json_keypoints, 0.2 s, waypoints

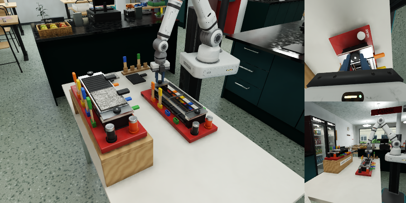R 162 -379 124, 0 0 -100, -3 100 0, 27. Base. Camera 1233 -729 719, -80 22 -56, 27 96 0
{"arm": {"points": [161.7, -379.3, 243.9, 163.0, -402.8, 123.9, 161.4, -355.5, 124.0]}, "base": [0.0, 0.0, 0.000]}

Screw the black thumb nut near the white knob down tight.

{"arm": {"points": [162.2, -380.1, 244.2, 155.4, -387.2, 124.2, 169.8, -373.3, 124.2]}, "base": [0.2, 0.0, 0.000]}
